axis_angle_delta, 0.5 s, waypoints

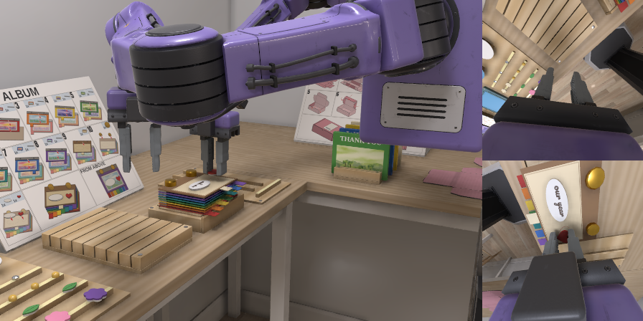R 472 -89 67, 0 0 -100, 100 -10 0, 22. L 471 204 152, 0 0 -100, -89 -46 0, 36. Base. Camera -8 974 400, 35 -90 -26, -93 -37 1

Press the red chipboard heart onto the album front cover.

right position: 0.1 0.1 -1.0; rotation: -0.73 0.66 0.16 0.1; gripper: 0.0
left position: 0.0 0.0 0.0
base: 0.0 0.0 0.0
